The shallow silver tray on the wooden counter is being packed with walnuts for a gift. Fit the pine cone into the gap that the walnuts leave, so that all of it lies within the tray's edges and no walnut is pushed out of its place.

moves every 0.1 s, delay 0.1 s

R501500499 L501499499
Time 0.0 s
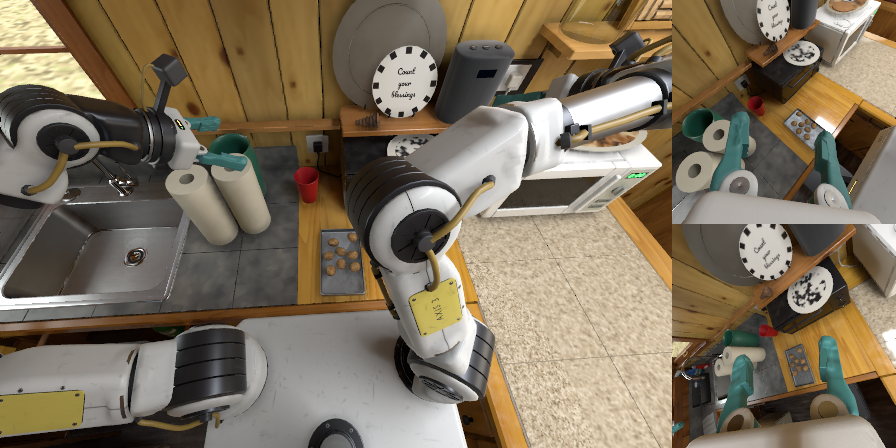C557 R572570346473567569591542494072e514553284 L457574333554560560558525423072e391585247

R498503504499502501500
R494508512498505503500
R488515524497510505500
R482523535495514508500
R478528543494518509500
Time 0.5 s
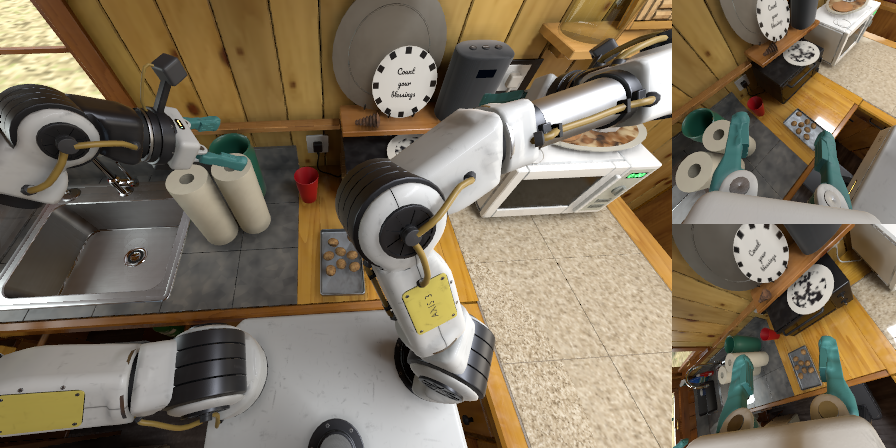C557 R568575354477569569587547483072e510556287 L457574333554560560558525423072e391584248

R476530547493519510500
R476530547493520510500
R476531547493520510488
R476531547494520510500
R476531546494520510500
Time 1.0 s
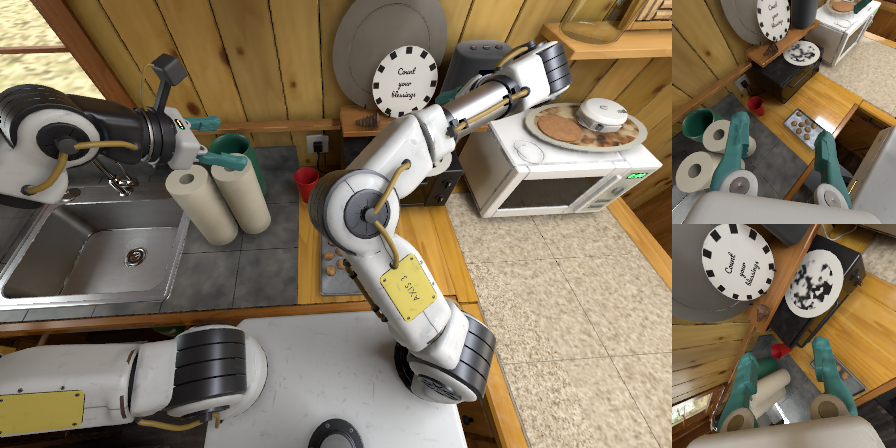C557 R556590377487574566567556451060e503566295 L457574333554560560558525423072e391584247

R475530546494520510500
R475530546494520510500
R475530547494520510500
R476531546494519510500
R476531546494519511500
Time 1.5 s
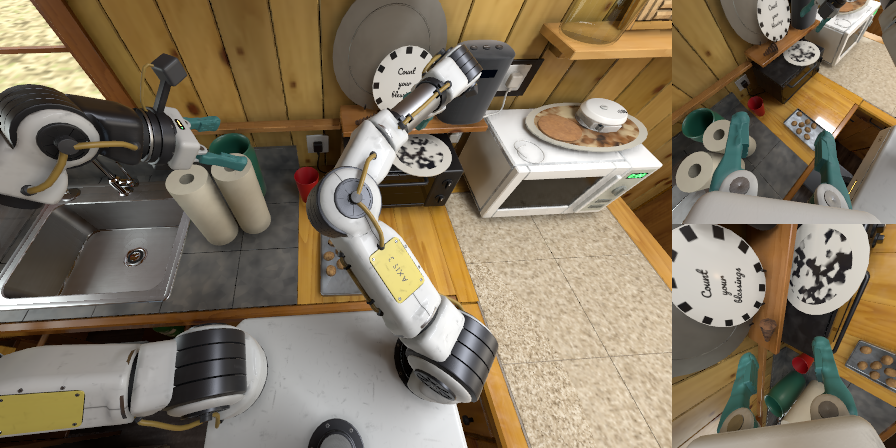C557 R543607402495581559534557425060e503578306 L457574333554560560558525423072e391585247

R476530546494520511500
R476529545494519510500
R478527542495517509500
R482523535496514508500
R486517527497512506500
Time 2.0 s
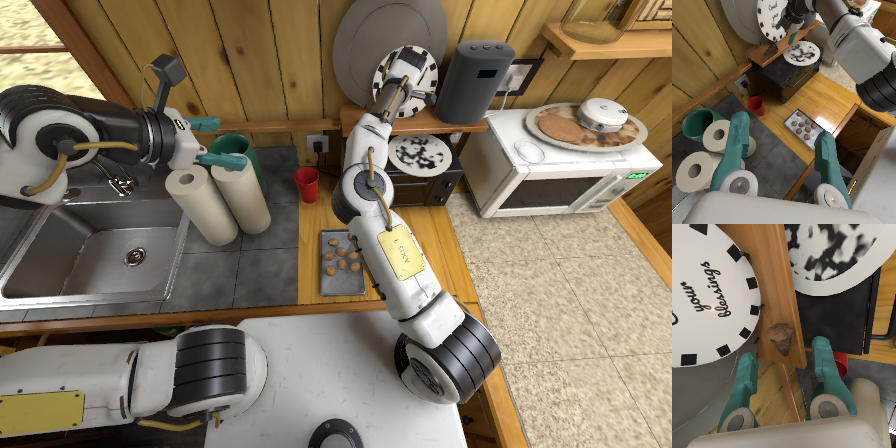C557 R533619421498586552505552415060e513590319 L457574333554560560558525423072e391585247

R492510516499507504500
R496504506500503502500
hold
hold
hold
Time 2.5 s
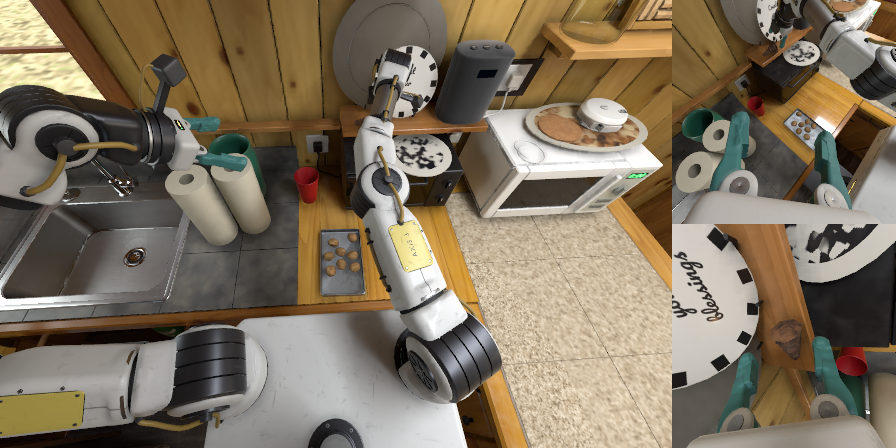C557 R530622425499586550498550414060e518593323 L457574333554560560558525423072e391585247

hold
hold
R503499498
hold
hold
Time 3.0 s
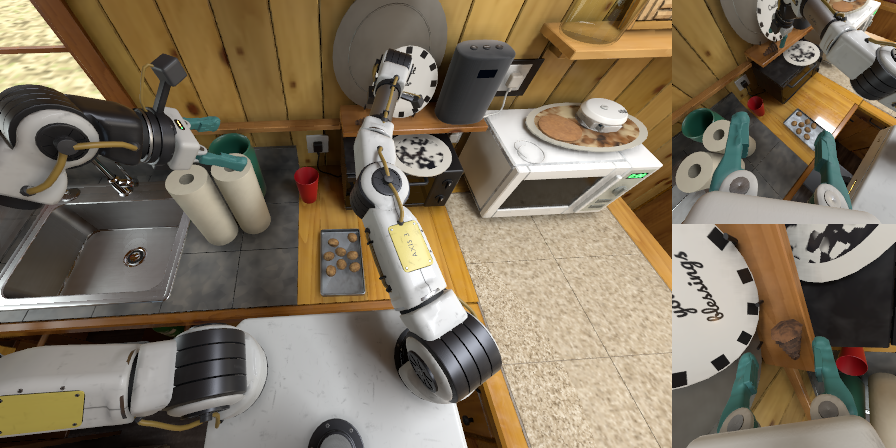C557 R530622425499586551498551414060e518593322 L457574333554560560558525423072e391585247

hold
hold
R501504501
R501510503499500501500
R500517506498499501500
R501520508
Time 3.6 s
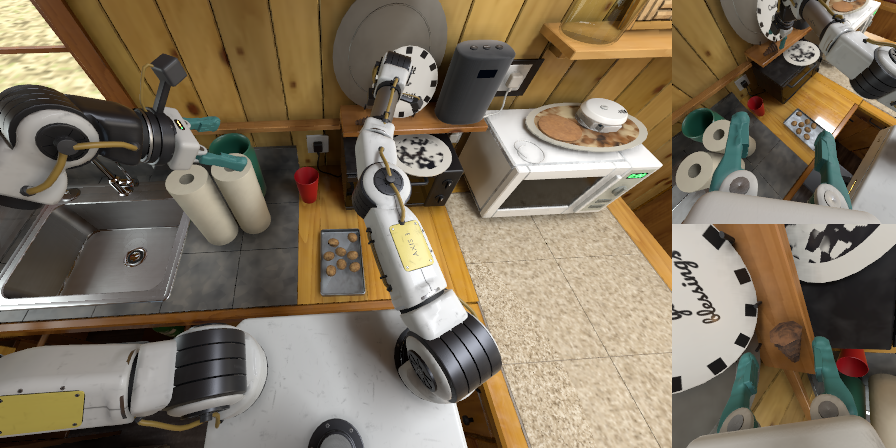C557 R530625427498587549498549413060e521595324 L457574333554560560558525423072e391585247

R501519509
R501516508
R501512506
R501509503
R501505501
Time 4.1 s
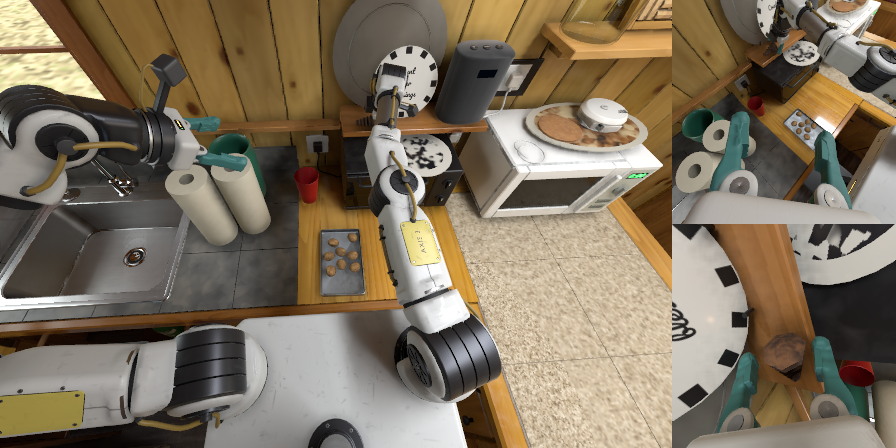C557 R530633431498587549498549413060e529599327 L457574333554560560558525423072e391585247

hold
hold
R501499498500500500460
R501499498500500500460
R501499498500500500460
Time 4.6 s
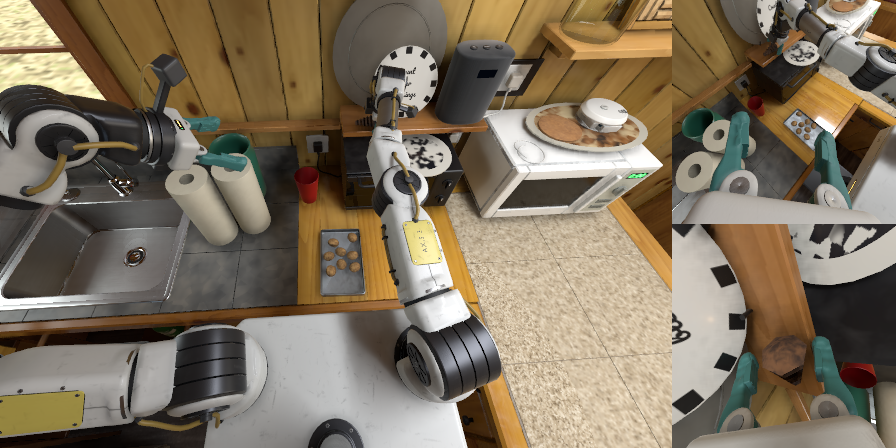C557 R530634431498587549498549413054e529600327 L457574333554560560558525423072e391585247

R501499498500500500460
R501499498500500500490
R501499498500500500490
R501499498500500500490
hold
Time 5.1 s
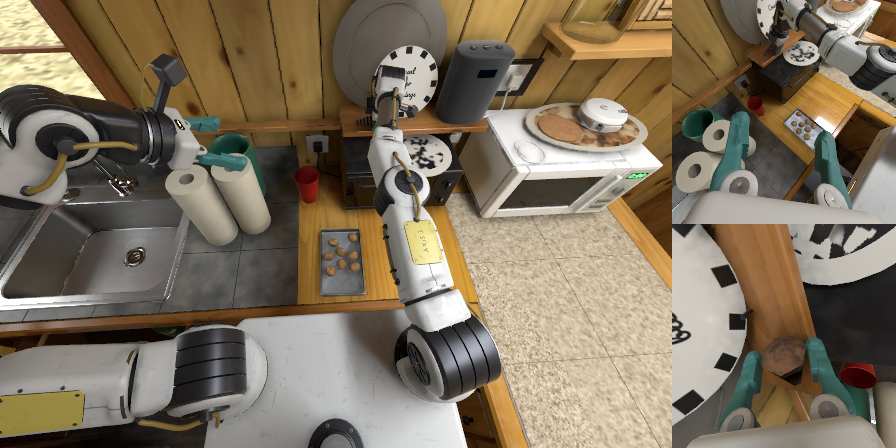C557 R530634431498587549498549413047e530600328 L457574333554560560558525423072e391585247

hold
hold
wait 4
R501499497
hold
hold
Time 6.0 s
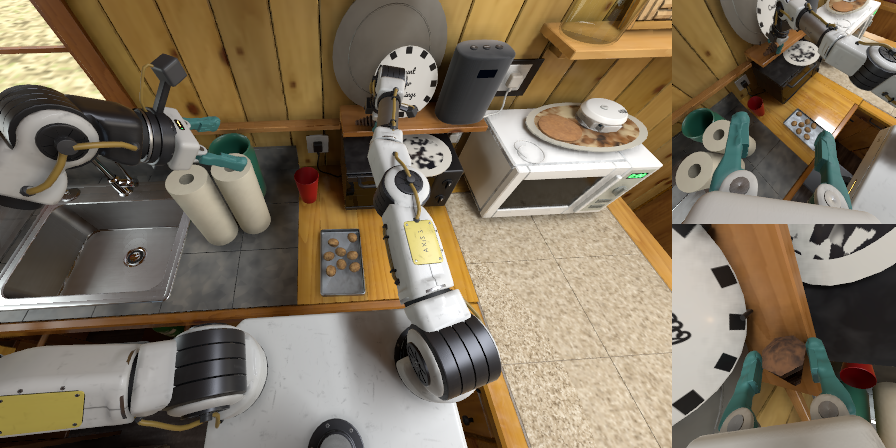C557 R530634431498587549498549413047e529600327 L457574333554560560558525423072e391585247

hold
hold
R501492495
R501484492
R498478481
R495479468
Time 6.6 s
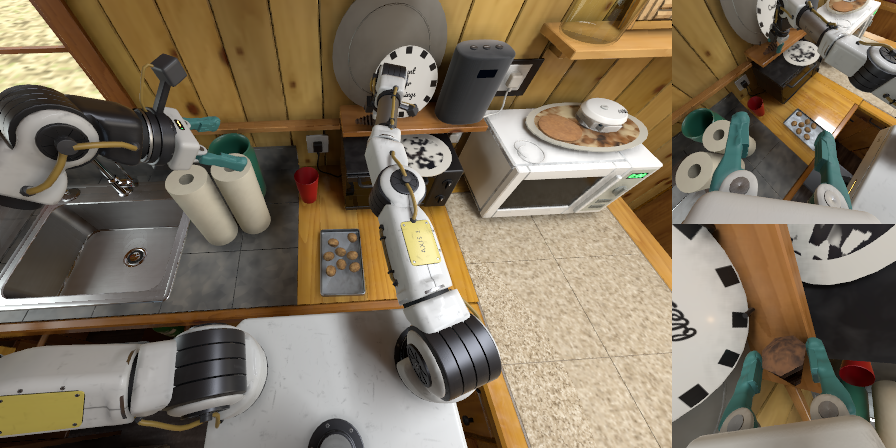C557 R530629428497587549498549413047e523597325 L457574333554560560558525423072e391585246

R490487453500499500500
R487495444499497500500
R486502440498496500500
R486505441497495499500e458490458
R487507442498495499500e463493457
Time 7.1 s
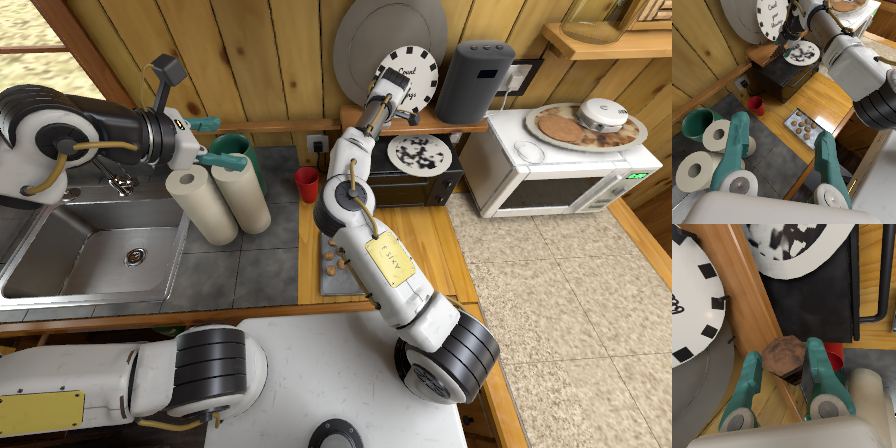C557 R525627407495587549501549413047e497588306 L457574333554560560558525423072e392585247

R486508442498495500500
R486510442498495500500
R486512442497495500500
R487515442498494500500
R488519444498495500500
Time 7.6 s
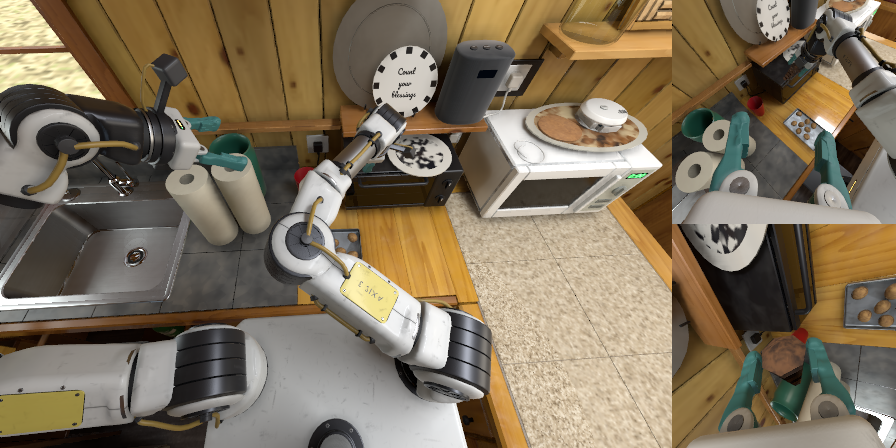C557 R518632379491588547509548413047e484585284 L457574333554560559558525423072e391585247

R489525447498495500500
R490529450498495500500e488508459
R491534453498494500500
R492539457498494500500
R493544461498495500500
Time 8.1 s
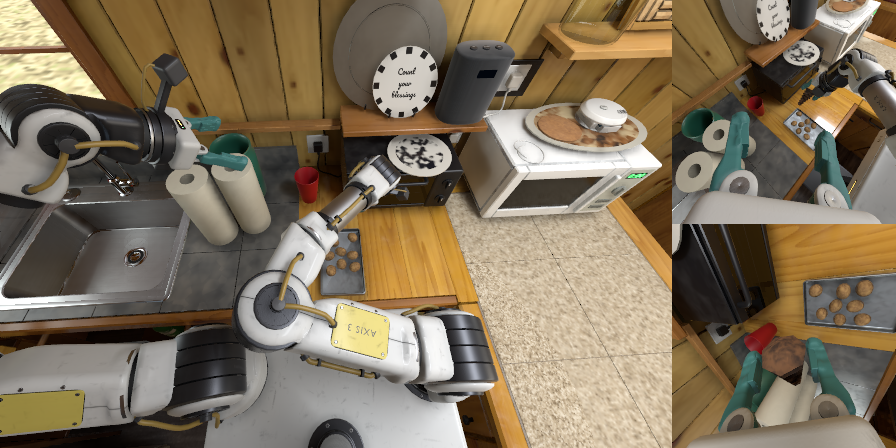C557 R513645355487589544517546413047e479587265 L457574333554560560558525423072e391584248

R495547465499495500500
R497550468499495500500e498507488
R498551470499494500500e499505496
R498551472499495500500e499503501
R498550473499495500500e499501507
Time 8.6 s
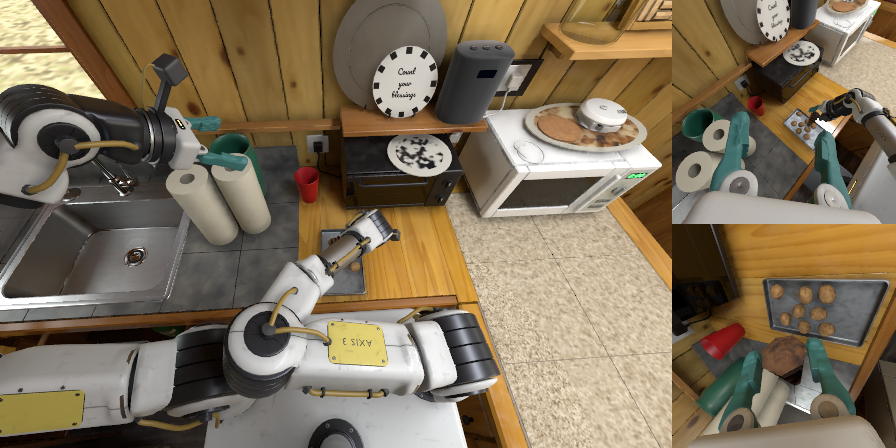C557 R510669340483589542525545414047e478591260 L457574333554560560558525423072e391584248

R498545474499496500500e500499511
R498538477499496500500e501500515
R498530482499497500500e500501513
R499522487499497500500e500502512
R500512493e500501507
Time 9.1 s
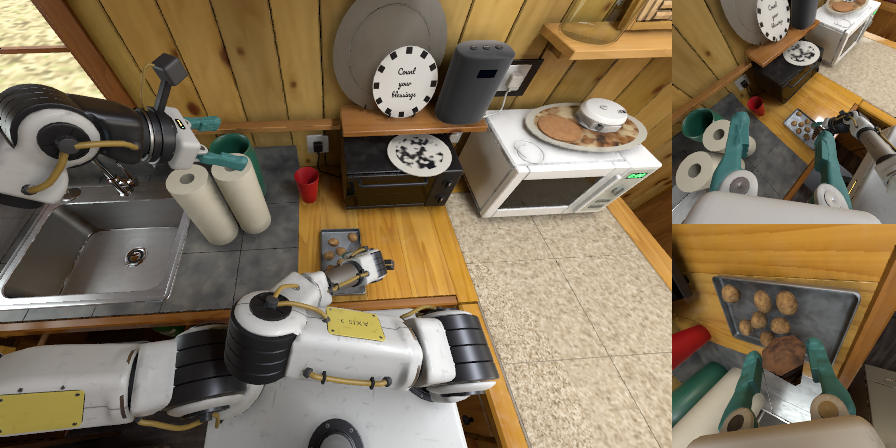C557 R508689329481590540530544415047e477592266 L457574333554560560558525423072e391584248

hold
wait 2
R501499499
hold
R501499500
hold
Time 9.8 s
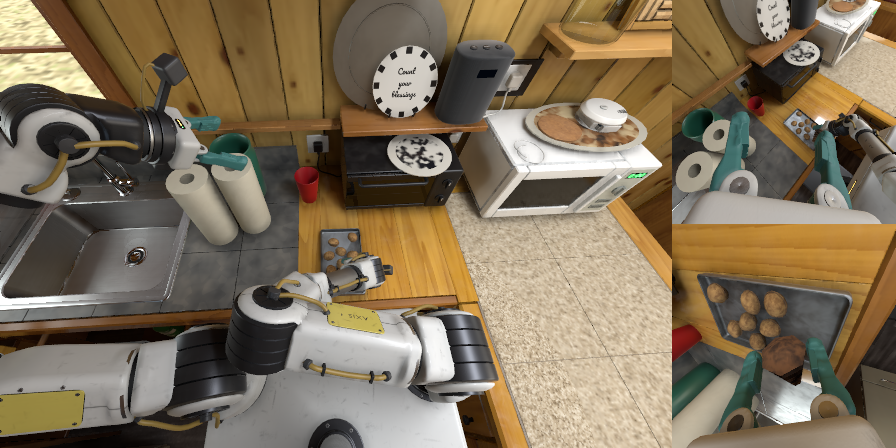C557 R508690328480590539531543415047e477592266 L457574333554560560558525423072e391584248

hold
R501500500
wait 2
R501505500
R502511500e499505509
R503516500500501500500e500505515
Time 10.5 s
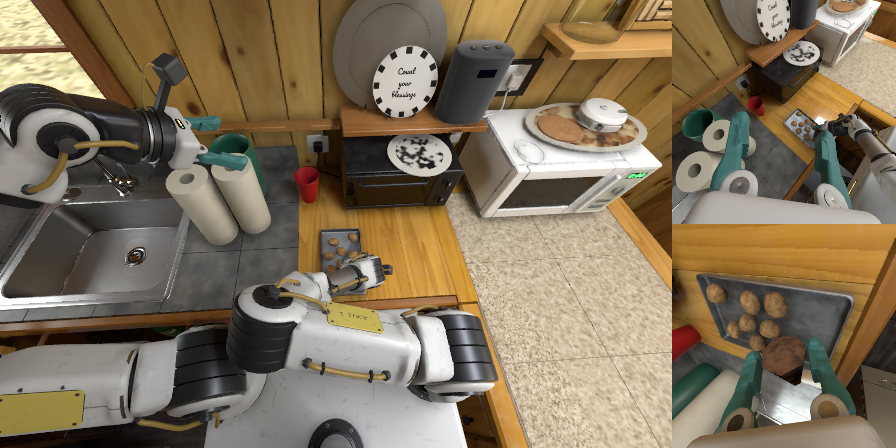C557 R508693329481590539531543415047e477593268 L457574333554560560558525423072e391584248

R503516500e501504517
R503516499e501505516
R502514499e500506512
R502512499e501507511
R501510499e501505509
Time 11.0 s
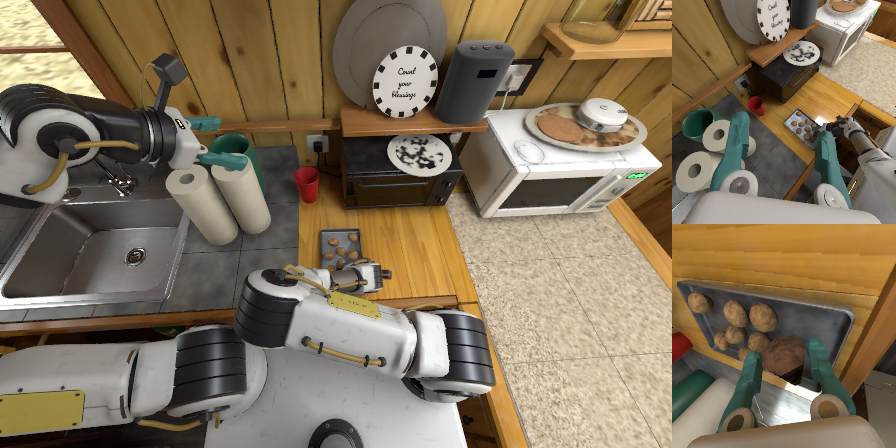C557 R509700329481590539530543415047e477597275 L457574333554560560558525423072e391584248

R501508499e501505507
R501506499
hold
R501501499
hold
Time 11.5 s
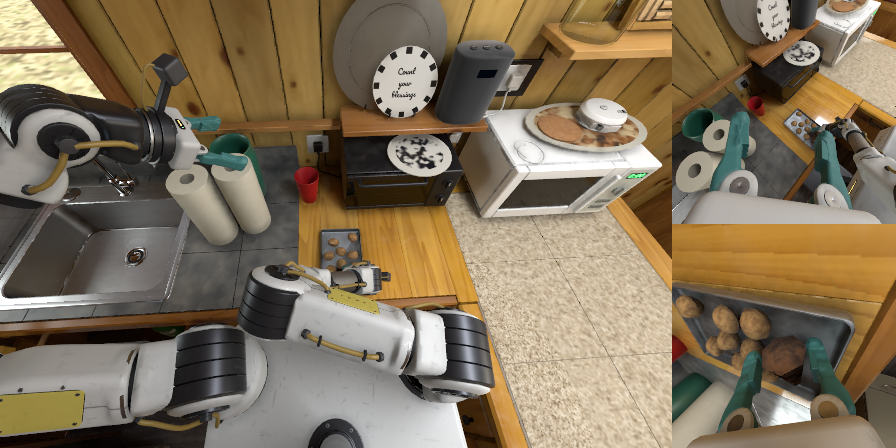C557 R509703329481590539530543415047e477598277 L457574333554560560558525423072e391584248

hold
R501500500500500500510
R501500500500500500509
hold
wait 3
R501497498
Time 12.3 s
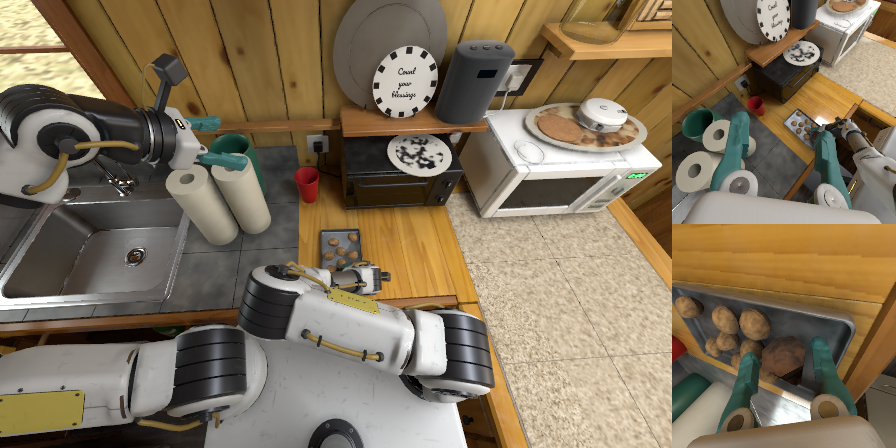C557 R509703329481590539530543415056e477598277 L457574333554560560558525423072e391584248

R502493496
R503488494
R504483493
R503477495500500500516
R503471499498500500500
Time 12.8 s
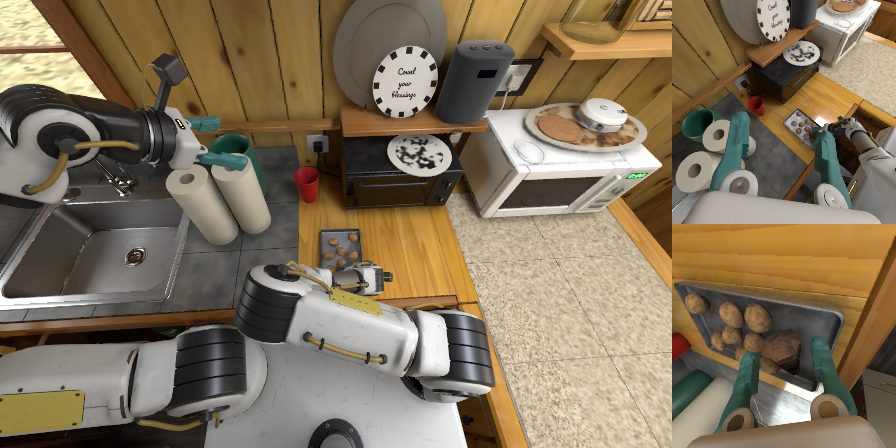C557 R510697326481590539530543415056e479592275 L457574333554560560558525423072e391584248

R500468505496500500500
R498466512494500500500
R497467515494500500500e527455508
R498471515494500499500e526463506
R499480510e520475504
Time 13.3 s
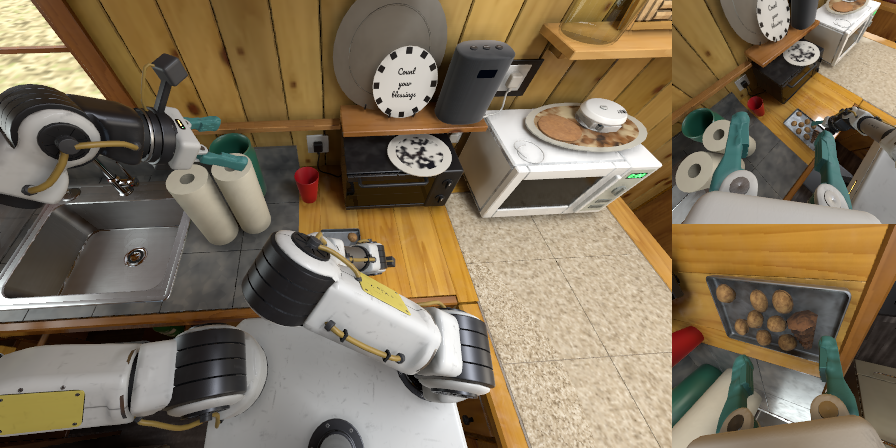C557 R509682331481593531531536412072e489572277 L457574333554560560558525423072e391585247

Re510488502
R500497501
hold
hold
hold
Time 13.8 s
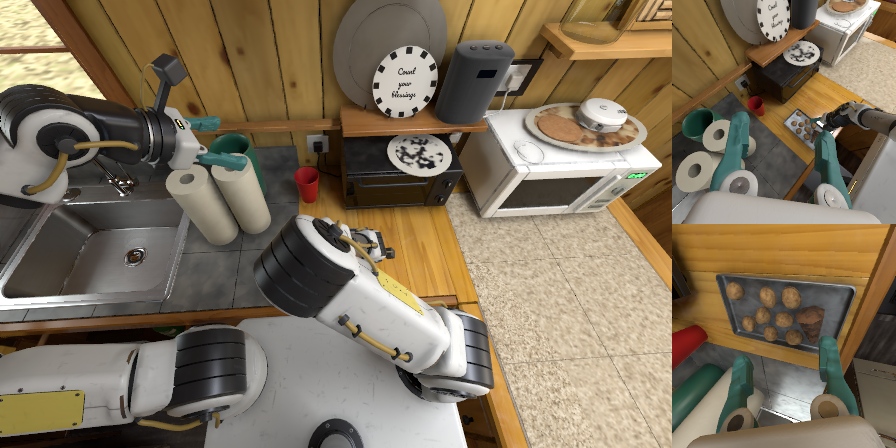C557 R508679333482594530531535411072e492568278 L457574333554560560558525423072e391585248

hold
hold
hold
hold
hold
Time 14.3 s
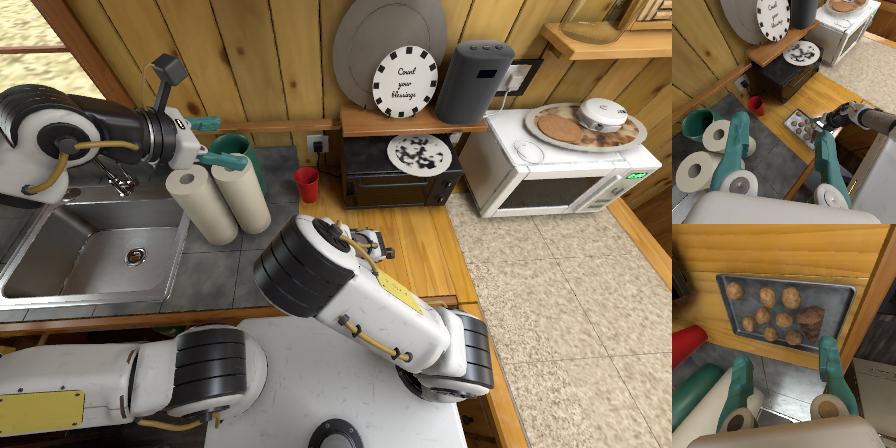C557 R508679333482594530531535411072e492569278 L457574333554560560558525423072e391584248

hold
hold
hold
hold
hold
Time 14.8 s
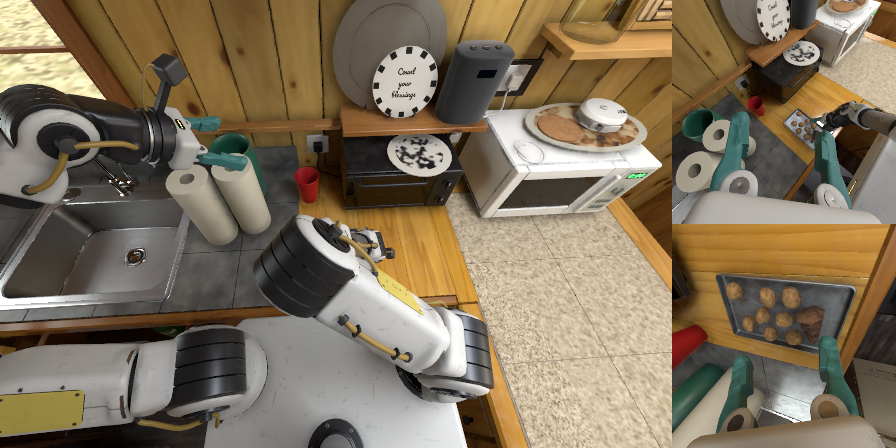C557 R508679333482594530531535411072e492569278 L457574333554560560558525423072e391584248

done
